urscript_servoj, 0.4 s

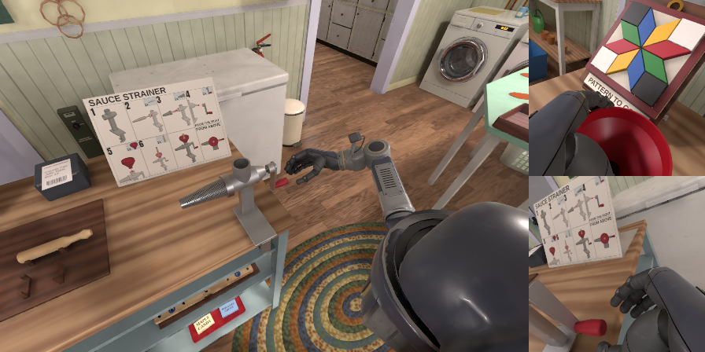R joints 73 45 -47 59 99 -83 -12, 495 -377 81, 3 88 -47, 100 -4 0, 44, tips 15 17 124, 21 76 125, 4 76 125, -12 77 122, -28 79 109. L joints 28 49 4 55 14 -50 41, 705 486 105, 64 -36 -68, -49 -87 0, 96, tips 16 21 118, 22 -113 120, 4 -113 121, -13 -108 121, -28 -104 102. Torso joints 551. Base. Camera 96 -33 596, 60 -36 -71, -51 -86 0
servoj([1.2765, 0.7845, -0.8238, 1.0230, 1.7275, -1.4564, -0.2093]) # right
rq_move(138) # right
set_thumb([0.015, 0.017, 0.124]) # right
set_index([0.021, 0.076, 0.125]) # right
set_middle([0.004, 0.076, 0.125]) # right
set_ring([-0.012, 0.077, 0.122]) # right
set_little([-0.028, 0.079, 0.109]) # right
servoj([0.4944, 0.8598, 0.0664, 0.9671, 0.2368, -0.8677, 0.7143]) # left
rq_move(0) # left
set_thumb([0.016, 0.021, 0.118]) # left
set_index([0.022, -0.113, 0.120]) # left
set_middle([0.004, -0.113, 0.121]) # left
set_ring([-0.013, -0.108, 0.121]) # left
set_little([-0.028, -0.104, 0.102]) # left
set_torso([0.551])
set_base([0.000, 0.000, 0.0000])

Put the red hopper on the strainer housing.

rq_move(137) # right
set_index([0.021, 0.077, 0.125]) # right
set_middle([0.004, 0.077, 0.125]) # right
servoj([0.4800, 0.9074, 0.0626, 1.0840, 0.2182, -1.0287, 0.7546]) # left
set_thumb([0.015, 0.010, 0.121]) # left
set_index([0.021, -0.099, 0.125]) # left
set_middle([0.004, -0.106, 0.123]) # left
set_ring([-0.012, -0.106, 0.122]) # left
set_little([-0.028, -0.104, 0.103]) # left
